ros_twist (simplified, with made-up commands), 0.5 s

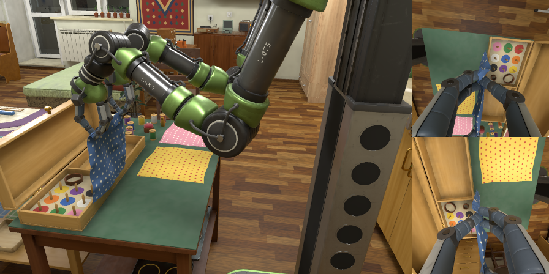R 565 -97 1031, 0 0 -100, -100 1 0, 0, tips 0 -5 145, 12 5 147, -12 4 146. L 566 80 1031, 0 0 -100, 100 -1 0, 0, tips 0 7 145, 12 -3 147, -12 -4 146. Base. Camera 176 796 1371, 12 -90 -42, -99 -13 1

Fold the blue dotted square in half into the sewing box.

right_twist: {linear: {x: 0.000, y: -0.005, z: 0.000}, angular: {x: 0.00, y: 0.00, z: 0.00}}
right_gripper: {position: 0.000}
right_thumb: {thumb_x: 0.000, thumb_y: 0.000, thumb_z: 0.000}
right_index: {index_x: 0.000, index_y: 0.000, index_z: 0.000}
right_middle: {middle_x: 0.000, middle_y: 0.000, middle_z: 0.000}
left_twist: {linear: {x: 0.000, y: -0.005, z: 0.000}, angular: {x: 0.00, y: 0.00, z: 0.00}}
left_gripper: {position: 0.000}
left_thumb: {thumb_x: 0.000, thumb_y: 0.000, thumb_z: 0.000}
left_index: {index_x: 0.000, index_y: 0.000, index_z: 0.000}
left_middle: {middle_x: 0.000, middle_y: 0.000, middle_z: 0.000}
cmd_vel: {linear: {x: 0.000, y: 0.053}, angular: {z: 0.001}}
